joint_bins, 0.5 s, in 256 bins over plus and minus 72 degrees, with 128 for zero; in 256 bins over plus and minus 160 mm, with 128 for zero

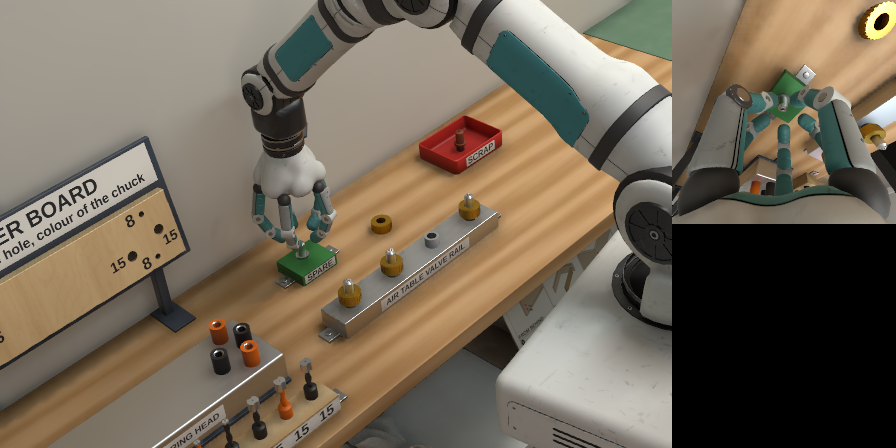R joints 9 54 78 0 48 -162, 689 -97 67, 0 0 -100, -89 45 0, 36, tips 0 -25 146, 24 -8 147, 16 21 146, -15 21 147, -25 -8 146. Torso joints 762. Camera -255 879 1065, 54 -60 -59, -80 -59 -12

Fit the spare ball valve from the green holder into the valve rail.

128 133 126 128 125 128 34 128 134 128 122 131 127 125 124 128 132 123 127 132 130 128 128
